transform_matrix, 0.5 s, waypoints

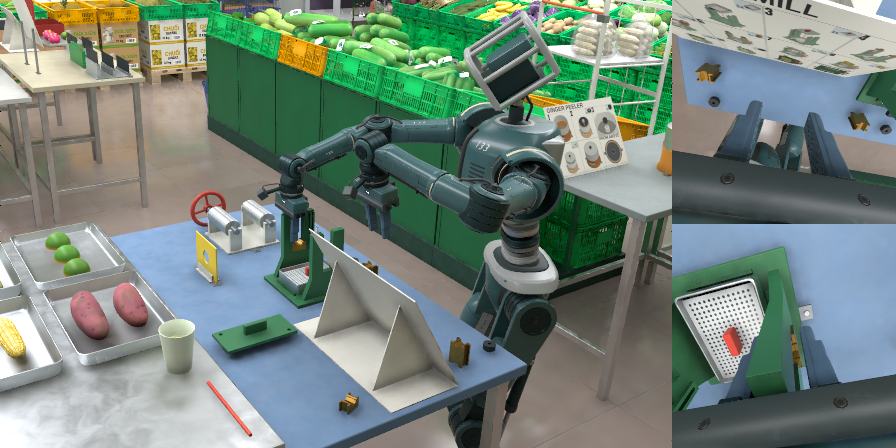R 608 -89 982, 1 1 -100, 50 -87 0, 31. L 394 264 1161, -14 -9 -99, 52 -86 0, 42. Base. Camera 575 1845 1861, -5 -92 -40, -100 4 3
right matrix: 0.866 0.501 0.012 0.608 0.501 -0.866 0.005 -0.089 0.013 0.001 -1.000 0.982; gripper: 0.031
left matrix: 0.844 0.517 -0.145 0.394 0.509 -0.856 -0.088 0.264 -0.170 0.001 -0.986 1.161; gripper: 0.042
base: 0.000 0.000 0.000

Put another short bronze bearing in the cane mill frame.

right matrix: 0.865 0.501 0.012 0.606 0.501 -0.865 0.005 -0.089 0.013 0.001 -1.000 1.106
left matrix: 0.844 0.517 -0.144 0.394 0.509 -0.856 -0.088 0.264 -0.169 0.001 -0.986 1.161
